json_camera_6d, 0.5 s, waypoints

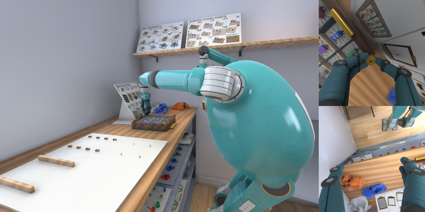R 324 -165 1173, 3 98 17, -52 16 -84, 126, tips 0 -75 146, 12 74 147, -12 74 147. L -97 46 1120, 4 98 18, -54 -13 83, 14, tips 0 16 145, 12 -15 146, -12 -15 146. Base. Camera 299, -3 -98 -17
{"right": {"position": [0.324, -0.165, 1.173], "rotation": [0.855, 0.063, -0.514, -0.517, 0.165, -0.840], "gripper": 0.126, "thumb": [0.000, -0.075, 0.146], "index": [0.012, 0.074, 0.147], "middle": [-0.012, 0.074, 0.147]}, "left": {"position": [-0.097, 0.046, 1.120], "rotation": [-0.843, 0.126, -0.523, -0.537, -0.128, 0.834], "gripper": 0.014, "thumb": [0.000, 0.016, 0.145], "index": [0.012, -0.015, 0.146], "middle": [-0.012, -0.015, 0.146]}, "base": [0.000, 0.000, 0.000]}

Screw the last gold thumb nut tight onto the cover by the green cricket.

{"right": {"position": [0.324, -0.165, 1.173], "rotation": [0.855, 0.064, -0.515, -0.518, 0.165, -0.840], "gripper": 0.126, "thumb": [0.000, -0.075, 0.146], "index": [0.012, 0.074, 0.147], "middle": [-0.012, 0.074, 0.147]}, "left": {"position": [-0.095, 0.046, 1.119], "rotation": [-0.861, -0.064, 0.505, 0.508, -0.172, 0.844], "gripper": 0.000, "thumb": [0.000, -0.013, 0.128], "index": [0.012, 0.007, 0.135], "middle": [-0.012, 0.010, 0.134]}, "base": [0.000, 0.000, 0.000]}
